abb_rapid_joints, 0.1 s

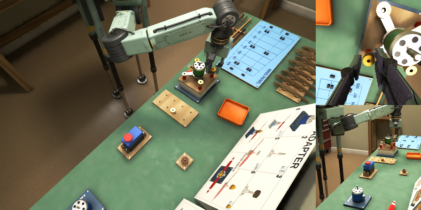R joints 38 106 -74 97 109 -103 -54, 702 108 966, 0 0 -100, -89 -46 0, 25. Torso joints 591. Camera 1095 -364 1648, -47 24 -85, 56 83 -8
MoveAbsJ [38.5,106.3,-74.2,97.2,108.7,-103.1,-54.4], vmax, fine, tool0;
g_MoveTo 24.6;
Set_torso [590.7];

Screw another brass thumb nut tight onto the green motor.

MoveAbsJ [38.6,105.9,-73.6,97.5,108.4,-103.2,-84.7], vmax, fine, tool0;
Set_torso [589.7];
